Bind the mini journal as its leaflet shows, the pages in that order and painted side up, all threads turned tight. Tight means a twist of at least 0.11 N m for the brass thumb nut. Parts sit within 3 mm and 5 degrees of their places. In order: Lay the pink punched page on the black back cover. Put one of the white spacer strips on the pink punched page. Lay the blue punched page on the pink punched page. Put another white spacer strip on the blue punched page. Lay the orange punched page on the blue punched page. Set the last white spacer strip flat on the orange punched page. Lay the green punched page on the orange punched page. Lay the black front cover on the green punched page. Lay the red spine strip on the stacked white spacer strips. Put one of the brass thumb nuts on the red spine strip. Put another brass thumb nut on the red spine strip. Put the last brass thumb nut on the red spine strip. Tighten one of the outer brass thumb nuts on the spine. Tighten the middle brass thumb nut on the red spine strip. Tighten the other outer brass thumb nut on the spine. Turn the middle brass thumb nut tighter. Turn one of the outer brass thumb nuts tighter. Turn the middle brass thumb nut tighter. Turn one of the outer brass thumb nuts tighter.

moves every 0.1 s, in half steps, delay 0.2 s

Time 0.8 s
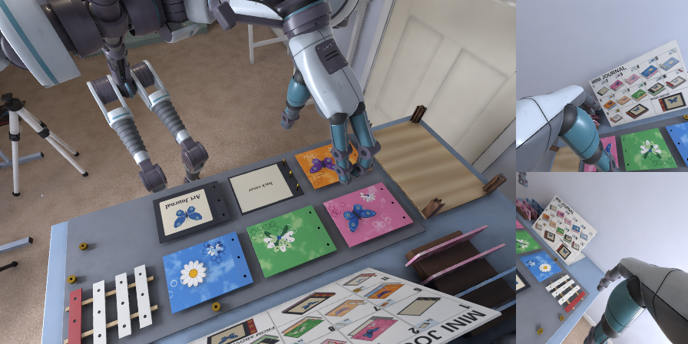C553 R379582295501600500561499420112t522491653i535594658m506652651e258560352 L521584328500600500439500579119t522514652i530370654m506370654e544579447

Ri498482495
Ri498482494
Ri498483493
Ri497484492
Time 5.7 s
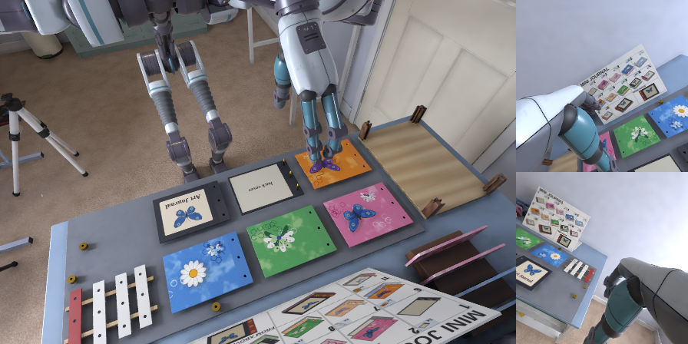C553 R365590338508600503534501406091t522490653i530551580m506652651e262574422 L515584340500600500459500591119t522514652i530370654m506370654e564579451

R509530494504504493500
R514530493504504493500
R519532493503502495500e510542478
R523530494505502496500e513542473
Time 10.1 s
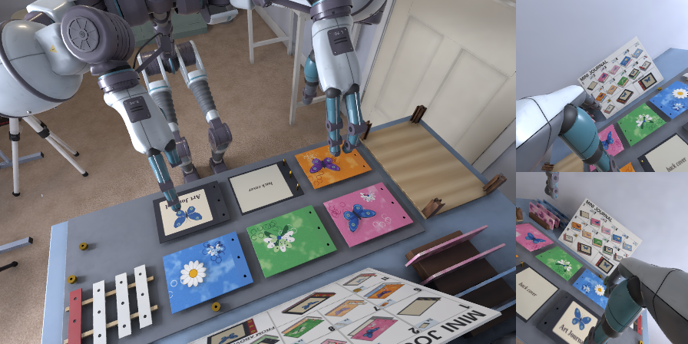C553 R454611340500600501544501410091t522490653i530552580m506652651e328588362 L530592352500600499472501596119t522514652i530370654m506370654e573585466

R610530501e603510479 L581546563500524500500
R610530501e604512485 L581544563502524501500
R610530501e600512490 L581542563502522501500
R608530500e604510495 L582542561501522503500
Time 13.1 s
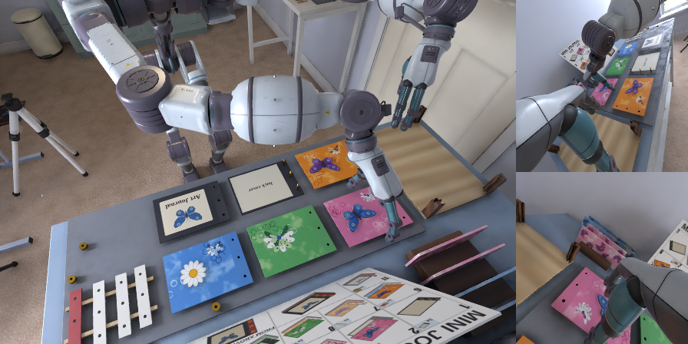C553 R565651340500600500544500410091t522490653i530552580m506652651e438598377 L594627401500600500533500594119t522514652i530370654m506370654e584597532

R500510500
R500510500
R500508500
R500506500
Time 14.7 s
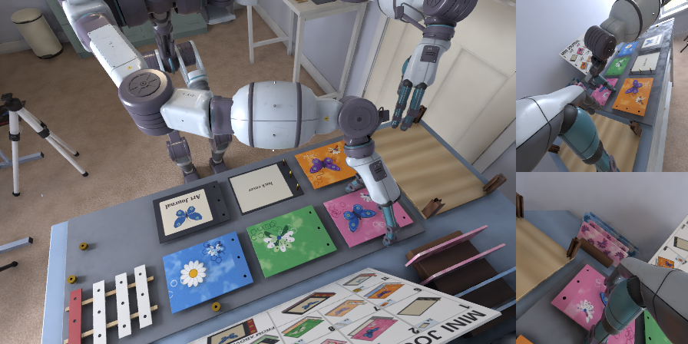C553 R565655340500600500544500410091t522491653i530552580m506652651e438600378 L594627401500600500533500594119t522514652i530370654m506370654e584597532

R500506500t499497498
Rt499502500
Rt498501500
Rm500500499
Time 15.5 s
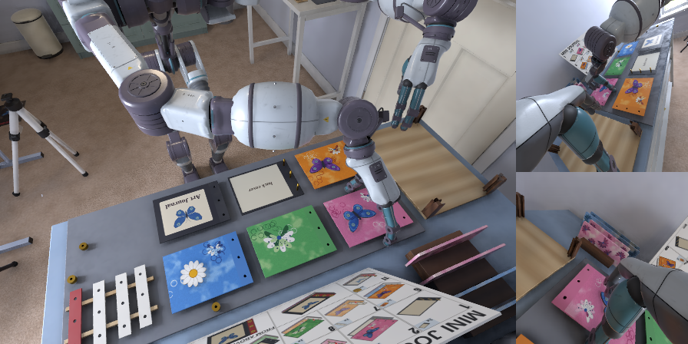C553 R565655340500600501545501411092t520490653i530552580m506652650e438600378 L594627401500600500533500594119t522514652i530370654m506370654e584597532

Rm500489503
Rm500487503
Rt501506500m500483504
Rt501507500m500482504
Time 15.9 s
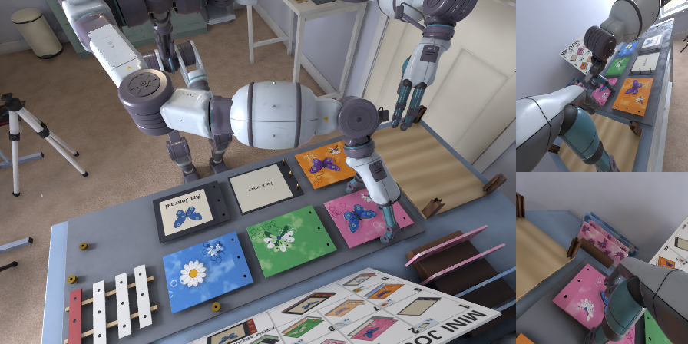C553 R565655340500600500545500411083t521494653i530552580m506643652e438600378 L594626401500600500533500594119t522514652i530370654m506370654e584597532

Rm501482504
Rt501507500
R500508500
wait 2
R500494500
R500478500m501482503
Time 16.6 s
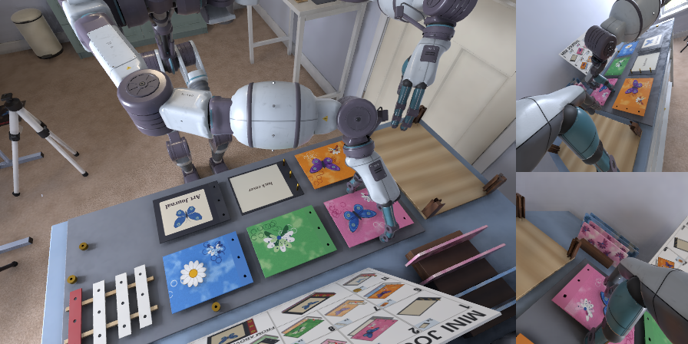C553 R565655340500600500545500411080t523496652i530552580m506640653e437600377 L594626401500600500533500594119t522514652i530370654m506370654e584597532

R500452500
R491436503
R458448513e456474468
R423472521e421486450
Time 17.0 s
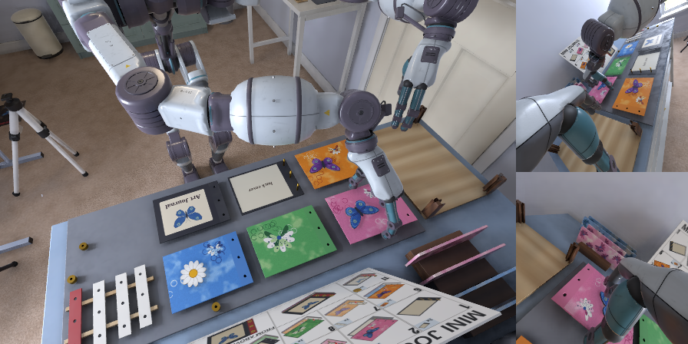C553 R565649340500600500545500411080t525495652i530552580m506639654e437598377 L594627401499600500533500594119t522514652i530370654m506370654e584597532

R402490524e402498445
R397496528e401504451
R398502531e405508459
R400500532e408506465
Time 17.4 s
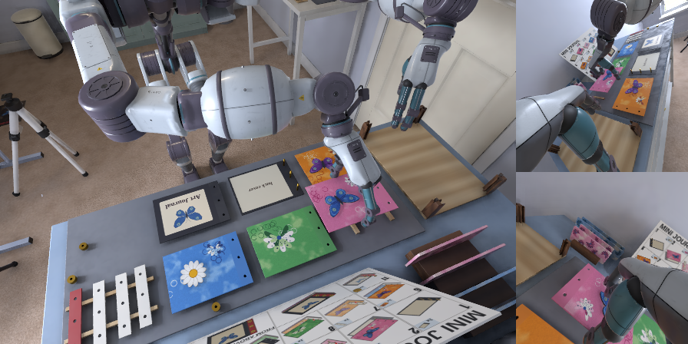C553 R549643344501600499545499411080t525495652i530552580m506639654e423595368 L594627401500600500533500594119t522514652i530370654m506370654e584597532

R400502532e407504470
R399502529e410504474
R399502529e409504478
R399502529e413504483
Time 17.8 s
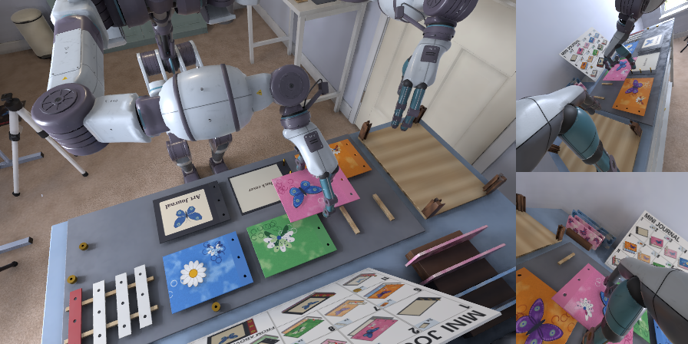C553 R528643351501600499545498411080t525495652i530552580m506639654e403596360 L594627401499600500533500594119t522514652i530370654m506370654e584597532

R400500532e411502486
R402502531e411502489
R413504526e421502493
R429508520
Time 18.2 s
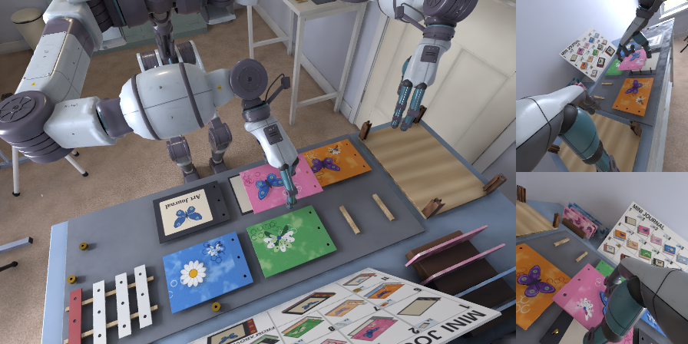C553 R507643357501600499545498411080t525495652i530552580m506639654e383597356 L594627401499600500533500594119t522514652i530370654m506370654e584597532

R458514513
R482520505
R496516502
hold
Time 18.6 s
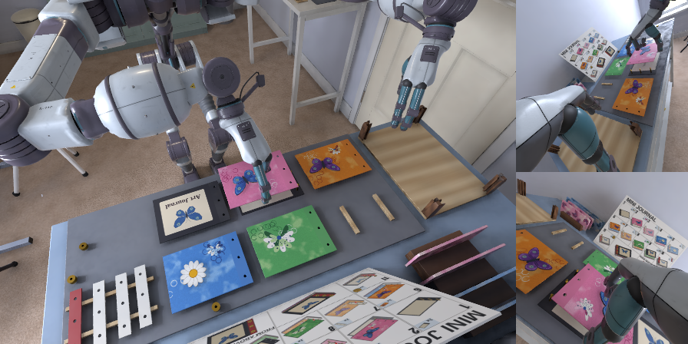C553 R495645361501600499545499411080t525495652i530552580m506639654e370598355 L594626401500600500533500594119t522514652i530370654m506370654e584597532

R500500500502500501500
R500500500
hold
hold
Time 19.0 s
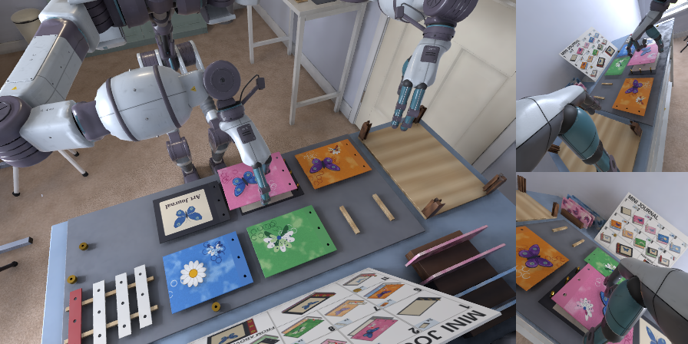C553 R494646361500600500545500411080t525495652i530552580m506639654e370599355 L594627401500600500533500594119t522514652i530370654m506370654e584597532

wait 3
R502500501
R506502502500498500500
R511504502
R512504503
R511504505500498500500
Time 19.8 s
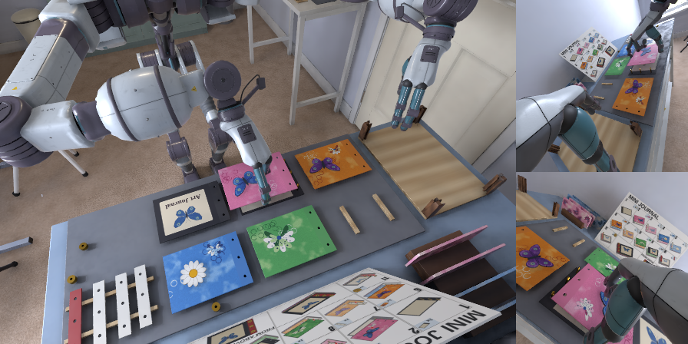C553 R495646361500600500545500411080t525495652i530552580m506639654e370600356 L594627401500600500533500594119t522514652i530370654m506370654e584597532

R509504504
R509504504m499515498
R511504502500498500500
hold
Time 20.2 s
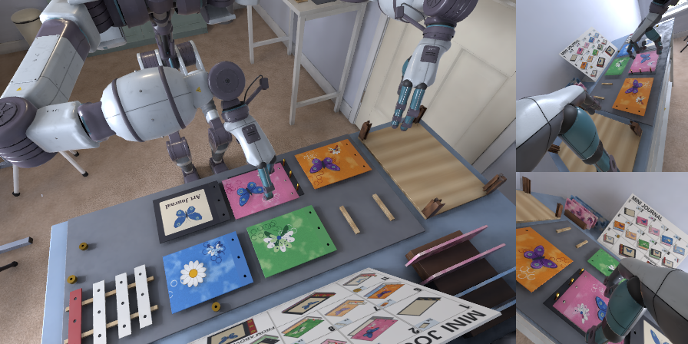C553 R497647362500600500547500411065t523501652i530552580m507622656e372600356 L594627401500600500533500594119t522514652i530370654m506370654e584597532

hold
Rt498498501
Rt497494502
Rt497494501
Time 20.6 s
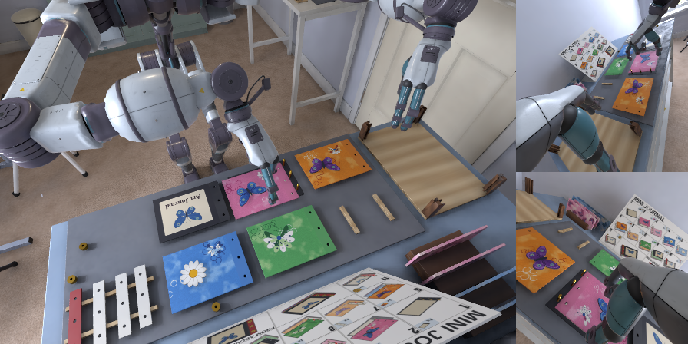C553 R499648362499600500547500412073t523502652i530552580m506639654e374601356 L594627401500600500533500594119t522514652i530370654m506370654e584597532

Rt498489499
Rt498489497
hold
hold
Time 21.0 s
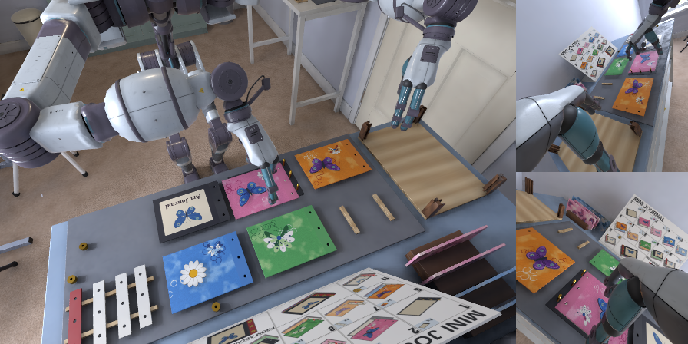C553 R499648362500600500547500412084t519491653i530552580m506639654e374601356 L594627401500600500533500594119t522514652i530370654m506370654e584597532

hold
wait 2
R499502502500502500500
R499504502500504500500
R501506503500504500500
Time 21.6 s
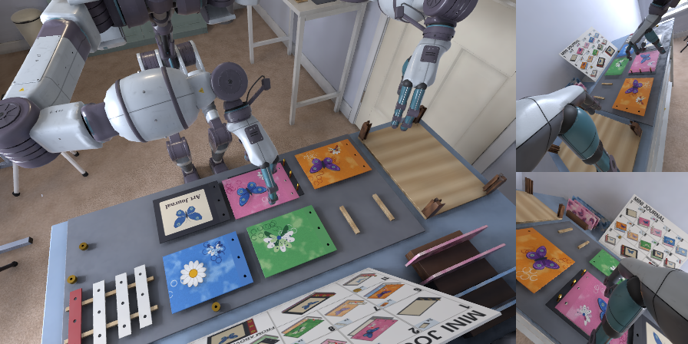C553 R499648362500600500547500412090t518485651i530552580m506639654e374601356 L594627401500600500533500594119t522514652i530370654m506370654e584597532

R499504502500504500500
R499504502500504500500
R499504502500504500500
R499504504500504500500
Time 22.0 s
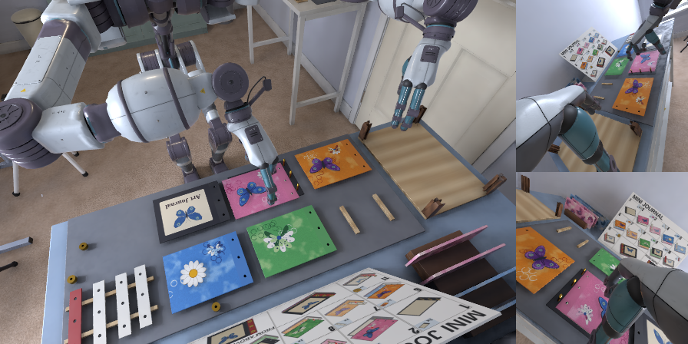C553 R498649362500600500545500411090t518485651i530552580m506639654e374601356 L594627401500600500533500594119t522514652i530370654m506370654e584597532

hold
R499502502500504500500
R499504502
R499504502499504502500
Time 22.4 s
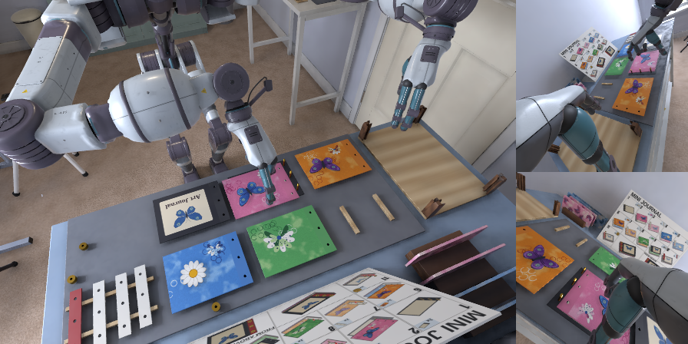C553 R498649363500600500542500409090t518485651i530552580m506639654e375602356 L594627401500600500533500594119t522514652i530370654m506370654e584597532

R499504502499504502500
R501504503500504500500
R499504504500504500500
R498504503500504500500
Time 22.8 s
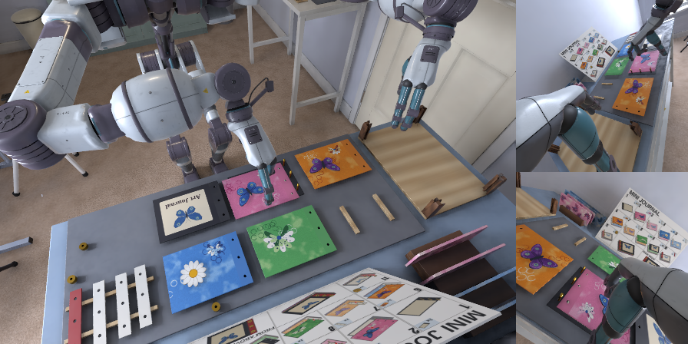C553 R498650363499600500540500408090t518485651i530552580m506639654e376602356 L594627401500600500533500594119t522514652i530370654m506370654e584597532

R499504502500504500500
R499506502500504500500
R499506502
R499510502500502500500
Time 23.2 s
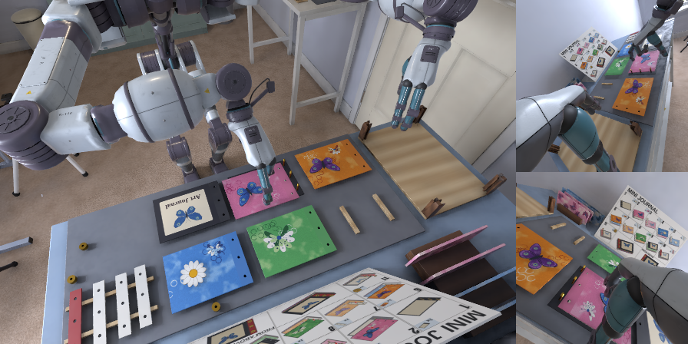C553 R498651364500600500537500407090t518485651i530552580m506639654e376603356 L594627401500600500533500594119t522514652i530370654m506370654e584597532

R499510502
R500508500
R500506500
R500506500
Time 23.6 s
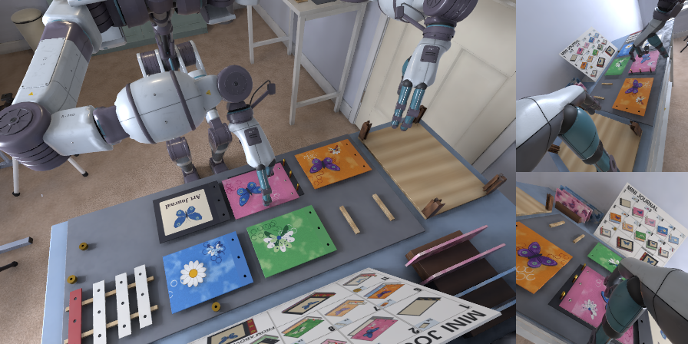C553 R497653364500600500535500407090t518485651i530552580m506639654e377604356 L594627401500600500533500594119t522514652i530370654m506370654e584597532

R500504500
R500500500m500499499
hold
Rm501499499
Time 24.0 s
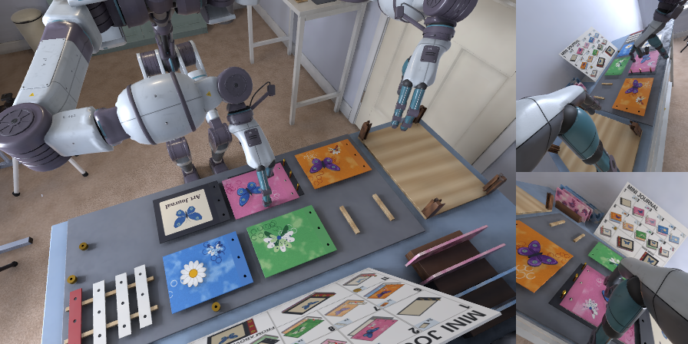C553 R497654364500600500535500407090t518485651i530552580m506639654e377605356 L594627401500600500533500594119t522514652i530370654m506370654e584597532

hold
Rm500501501
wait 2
R501502498
R501504498
R500504500m500499499
hold
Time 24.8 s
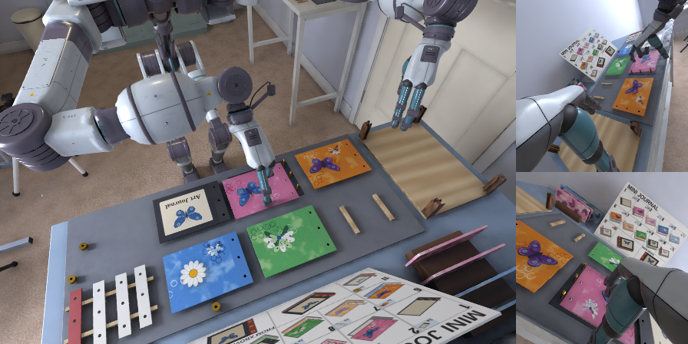C553 R498653364500600500536500407090t518485651i530552580m506639654e377605356 L594627401500600500533500594119t522514652i530370654m506370654e584597532

hold
Rm499499500
R499502502m499499501
R497502505m499499502
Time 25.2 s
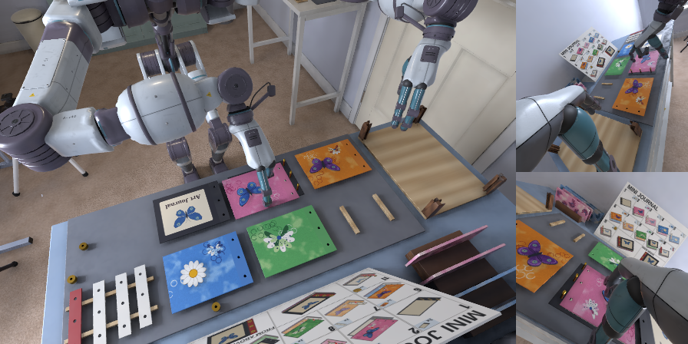C553 R498654364500600500536500407090t518485651i530552580m506639653e377605356 L594627401500600500533500594119t522514652i530370654m506370654e584597532

R496502507m500499503
R494502508m500497503
R496502509m500494503
R496502509m500491502
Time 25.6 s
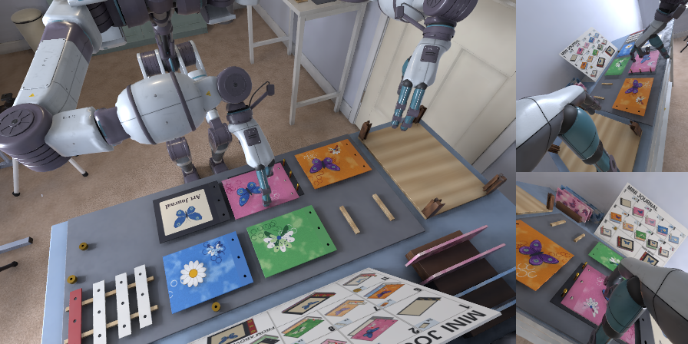C553 R497654365500600499536499407091t518485651i530552580m506642654e377605356 L594627401500600500533500594119t522514652i530370654m506370654e584597532

R496502509m500492501
Rm501496499
Rm501499498
Rm501501497
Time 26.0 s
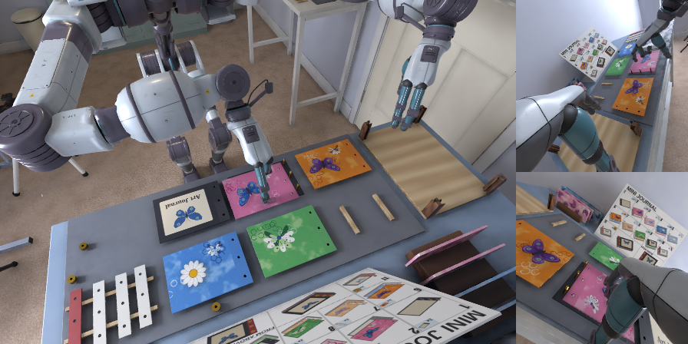C553 R496653367500600499536499407089t518485651i530552580m506637655e376606356 L594627401500600500533500594119t522514652i530370654m506370654e584597532

Rm500502497
Rm500515496
Rm500512497
Rm500507499
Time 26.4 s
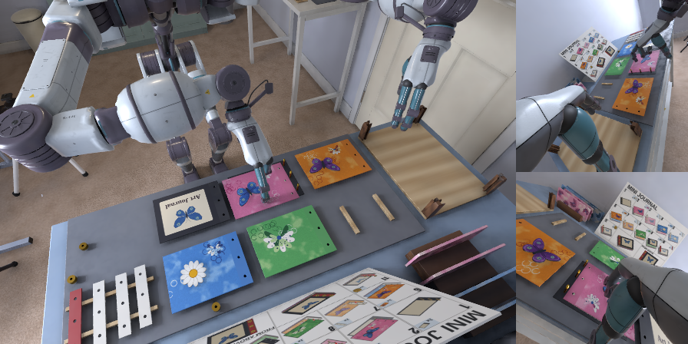C553 R496654367500600500536500407090t518485651i530552580m506639651e376606357 L594627401500600500533500594119t522514652i530370654m506370654e584597532

Rm500503501
hold
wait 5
R499502502497500498500
R499504504491500496500
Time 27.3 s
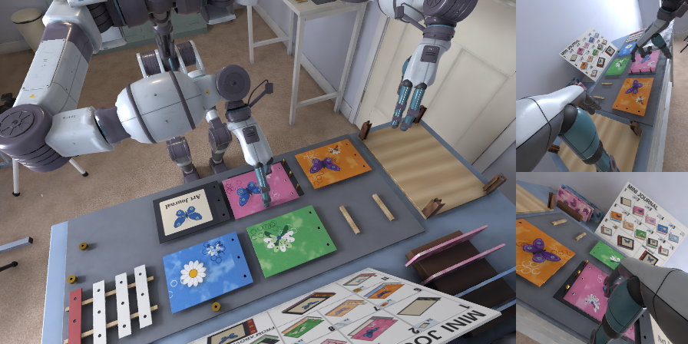C553 R496654367500600500536500407097t518485651i530552580m506652650e376606357 L594627401500600500533500594119t522514652i530370654m506370654e584597532

R499506504488500497500
R501506506488500497500
R499508504489500495500
R499508504489500495500
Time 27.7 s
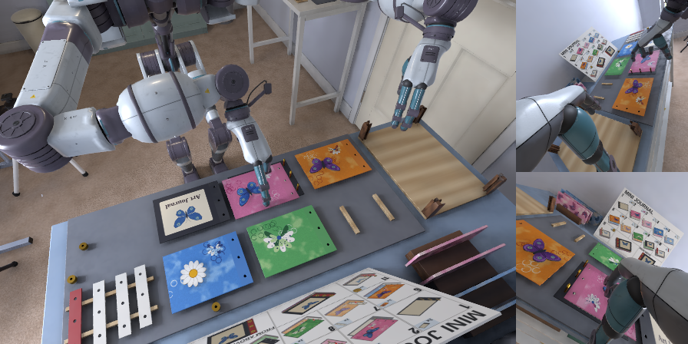C553 R496655367502600494535493407097t518485651i530552580m506652650e376606357 L594627401500600500533500594119t522514652i530370654m506370654e584597532

R499508504489500495500
R500508507491500496500e503498499
R499512504492500497500
R500512500
